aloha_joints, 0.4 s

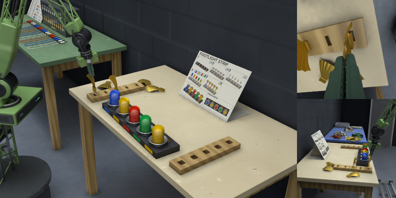R joints -12 14 137 15 20 47, 558 125 147, 14 12 -98, -74 -65 -18, 3. Torso joints 547. Base. Camera 1223 -1721 959, -16 88 -44, 98 18 0
[-0.205, 0.243, 2.397, 0.257, 0.350, 0.824, 0.03, 0.547, 0.000, 0.000, 0.000]

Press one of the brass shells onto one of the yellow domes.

[-0.105, 0.175, 2.219, 0.210, 0.599, 0.796, 0.00, 0.547, 0.000, 0.000, 0.000]
